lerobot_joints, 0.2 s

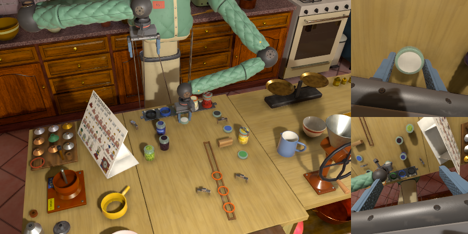R joints 96 53 -82 125 -80 98 -107, 613 -193 578, 0 0 -100, 0 -100 0, 110. L joints 51 34 -97 115 47 -79 91, 495 25 44, 0 0 -100, 6 -100 0, 53. Torso joints 941. Base. Camera 1899 -335 1297, -74 16 -65, 22 98 0
{"right_j1.pos": 95.8, "right_j2.pos": 52.9, "right_j3.pos": -81.7, "right_j4.pos": 125.2, "right_j5.pos": -80.0, "right_j6.pos": 98.4, "right_j7.pos": -106.7, "right_grip.pos": 100, "left_j1.pos": 51.3, "left_j2.pos": 33.6, "left_j3.pos": -97.2, "left_j4.pos": 114.7, "left_j5.pos": 47.2, "left_j6.pos": -79.3, "left_j7.pos": 91.1, "left_grip.pos": 48, "t1.pos": 941.0, "forward.pos": 0.0, "left.pos": 0.0, "turn_left.pos": 0.0}

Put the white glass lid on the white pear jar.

{"right_j1.pos": 95.8, "right_j2.pos": 52.9, "right_j3.pos": -81.8, "right_j4.pos": 125.3, "right_j5.pos": -80.1, "right_j6.pos": 98.4, "right_j7.pos": -106.6, "right_grip.pos": 100, "left_j1.pos": 52.7, "left_j2.pos": 36.9, "left_j3.pos": -97.4, "left_j4.pos": 121.6, "left_j5.pos": 48.0, "left_j6.pos": -82.0, "left_j7.pos": 93.5, "left_grip.pos": 39, "t1.pos": 941.8, "forward.pos": 0.0, "left.pos": 0.0, "turn_left.pos": 0.0}
